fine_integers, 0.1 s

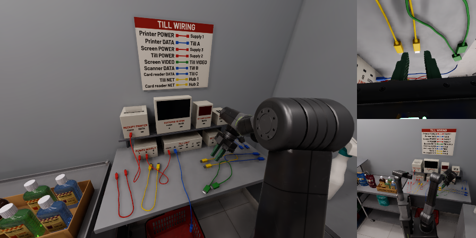R 297 413 984, -49 11 -87, -24 -97 1, 27. Base. Head 60 24. Camera -123 82 1426, 46 79 -41, 86 -51 0
29734,41263,98438,-29611,3587,7929,2672,0,0,0,10408,4190

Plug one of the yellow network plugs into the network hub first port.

29207,41343,97574,-29610,3592,7936,2672,2,10,1,10385,4203
